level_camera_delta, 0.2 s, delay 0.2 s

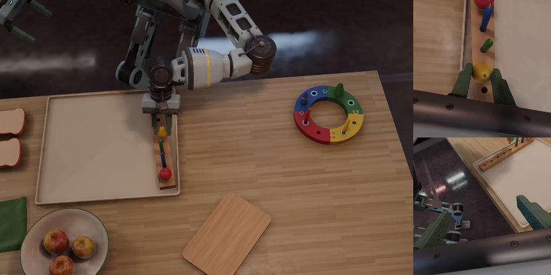R -572 1220 1212, 79 56 -25, -29 -2 -96, 110. L -173 1375 902, -3 91 -42, -100 0 7, 32. Base. Camera 1464, -2 84 54, 100 2 0

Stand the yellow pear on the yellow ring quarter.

R500500500 L588469509499485499491 B500500500
